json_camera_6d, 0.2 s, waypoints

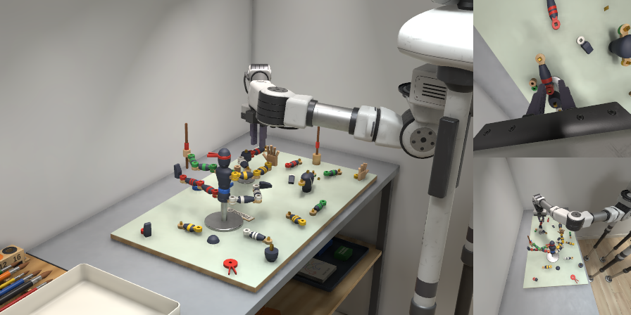R 69 -49 2011, 0 92 39, 72 27 -64, 25. Base. Camera 866, 1 -92 -38
{"arm": {"position": [0.069, -0.049, 2.011], "rotation": [0.695, -0.276, 0.664, 0.719, 0.270, -0.641], "gripper": 0.025}, "base": [0.000, 0.000, 0.000]}

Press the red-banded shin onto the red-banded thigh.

{"arm": {"position": [0.102, -0.052, 2.019], "rotation": [0.695, -0.317, 0.646, 0.718, 0.271, -0.640], "gripper": 0.037}, "base": [0.000, 0.000, 0.000]}
